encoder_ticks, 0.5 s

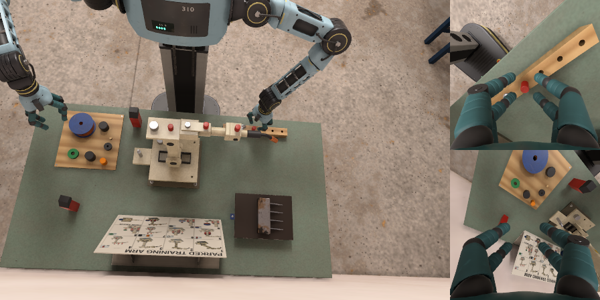R joints 77 99 -82 123 -88 70 79, 391 -378 352, 21 15 -97, -57 82 0, 45, tips 19 -31 131, 19 30 131, -19 30 131, -19 -30 131. L joints 27 83 -92 118 -140 42 109, 211 353 73, 0 0 -100, 64 77 0, 28, tips 18 22 131, 19 -22 131, -19 -22 131, -19 22 131. Torso joints 829. Base. Camera 797 96 1325, -33 9 -94, -5 99 11
2922,3175,1110,3453,1041,2840,2946,45,19,-31,131,19,30,131,-19,30,131,-19,-30,131,2357,2991,1003,3389,450,2527,3290,28,18,22,131,19,-22,131,-19,-22,131,-19,22,131,829,0,0,2048

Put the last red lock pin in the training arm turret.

2922,3175,1110,3453,1040,2839,2946,45,19,-30,131,19,31,131,-19,31,131,-19,-31,131,2404,2930,922,3314,426,2492,3319,18,18,18,131,19,-17,131,-19,-17,131,-19,17,131,830,0,0,2048
